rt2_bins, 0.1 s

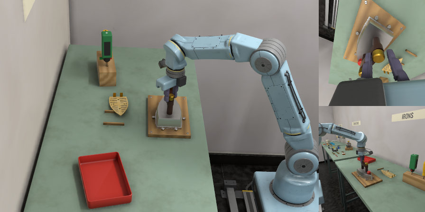R 515 -200 139, -1 0 -100, 75 67 -1, 31. Base. Camera 666 1386 1165, -5 -83 -56, -100 2 6

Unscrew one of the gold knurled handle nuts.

0 128 128 128 127 127 119 145 128 128 128
